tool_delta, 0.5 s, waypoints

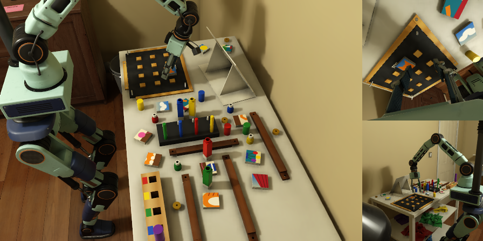R -86 852 1088, -32 94 11, -34 -1 -94, 64. Base. Camera 1730, -3 73 68, 100 4 0

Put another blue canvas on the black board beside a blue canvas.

R523623495521530603500 B500500500
